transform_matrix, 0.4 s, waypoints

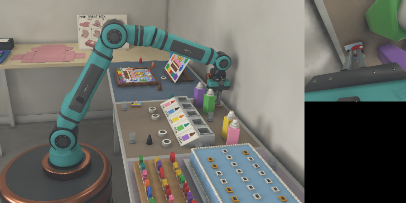R 846 -180 26, 0 0 -100, -99 16 0, 12. Base. Camera -8 -1494 710, 32 85 -41, 94 -34 2
matrix: -0.156 -0.988 -0.003 0.846 -0.988 0.156 0.003 -0.180 -0.002 0.003 -1.000 0.026; gripper: 0.012
base: 0.000 0.000 0.000

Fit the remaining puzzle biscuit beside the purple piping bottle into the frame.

matrix: -0.156 -0.988 -0.002 0.845 -0.988 0.156 0.002 -0.181 -0.002 0.002 -1.000 0.068; gripper: 0.010
